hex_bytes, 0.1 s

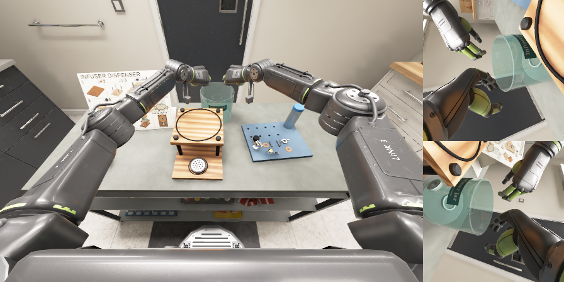R 116 379 669, 21 65 73, -96 0 27, 36, tips 15 21 124, 24 72 125, 6 72 125, -10 40 66, -21 39 60. L -62 384 671, -21 65 73, -96 0 -27, 36, tips 15 -21 124, 24 -72 125, 6 -72 125, -10 -40 66, -21 -39 60. Base. Head 0 52. Camera 598, 0 79 62, 100 0 0

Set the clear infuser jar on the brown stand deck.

7FD7EF808800800800A028008008008008008008008008008008008008008008008027EE7FE800800800A068008008008008008008008008008008008008008008008027F97FF800800
